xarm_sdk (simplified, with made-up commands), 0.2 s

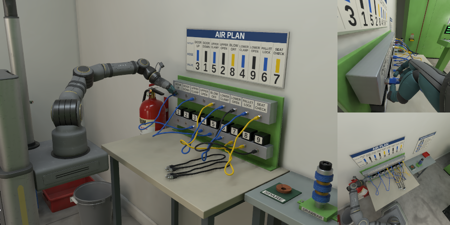R 626 49 1061, 65 -19 -73, -28 -96 0, 11, tips 9 24 90, 14 57 92, 5 38 55. Base. Camera -356 -1190 1426, 58 76 -28, 80 -60 0
arm.set_servo_cartesian([626.3, 48.8, 1060.8, 179.8, -42.8, -16.2])
arm.set_gripper_position(118)
arm.move_thumb(8.7, 24.0, 89.5)
arm.move_index(14.1, 57.5, 92.0)
arm.move_middle(5.2, 38.1, 55.1)
base.move(0.0, 0.0, 0.0)

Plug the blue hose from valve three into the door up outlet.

arm.set_servo_cartesian([609.4, 46.7, 1084.8, 179.9, -42.6, -14.8])
arm.set_gripper_position(142)
arm.move_thumb(13.2, 21.7, 90.5)
arm.move_index(14.2, 58.0, 91.4)
arm.move_middle(5.2, 36.8, 59.8)
base.move(0.1, 0.0, 0.0)
